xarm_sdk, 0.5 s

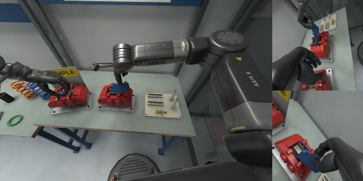R 480 24 224, -4 0 -100, 98 17 -4, 0, tips 16 39 123, 23 56 124, 7 53 125, -10 43 56, -22 42 51. L 425 300 238, 0 0 -100, -34 94 -1, 20, tips 15 -29 125, 21 -64 126, 4 -64 125, -12 -65 122, -28 -67 109. Base. Head -8 48. Camera 78 -9 603, 65 -10 -75, -14 -99 0
right.set_servo_cartesian([479.9, 23.8, 224.5, -177.8, -0.4, 99.8])
right.set_gripper_position(1)
right.move_thumb(16.1, 39.3, 123.3)
right.move_index(23.1, 56.2, 124.0)
right.move_middle(6.5, 52.7, 125.1)
right.move_ring(-10.5, 43.0, 56.3)
right.move_little(-21.9, 41.5, 51.4)
left.set_servo_cartesian([424.9, 299.8, 238.2, -179.7, 0.1, -159.9])
left.set_gripper_position(180)
left.move_thumb(15.1, -29.0, 124.5)
left.move_index(21.0, -64.4, 125.5)
left.move_middle(4.1, -64.4, 124.9)
left.move_ring(-12.5, -65.2, 121.7)
left.move_little(-27.7, -66.7, 109.2)
base.move(0.0, 0.0, 0.0)
head.move(-8.1, 47.9)

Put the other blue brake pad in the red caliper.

right.set_servo_cartesian([485.0, 69.4, 223.6, -177.5, 0.0, 79.8])
right.set_gripper_position(0)
right.move_thumb(13.1, 51.3, 118.3)
right.move_index(22.3, 50.8, 122.0)
right.move_middle(5.6, 43.0, 119.2)
right.move_ring(-10.7, 43.3, 56.1)
right.move_little(-21.1, 40.7, 52.3)
left.set_servo_cartesian([424.8, 300.2, 238.5, -179.6, 0.2, -159.9])
left.set_gripper_position(177)
left.move_thumb(15.1, -29.1, 124.6)
left.move_index(21.0, -64.1, 125.6)
left.move_middle(4.1, -64.1, 125.5)
left.move_little(-27.7, -66.6, 109.2)
base.move(-0.2, 0.0, 0.0)
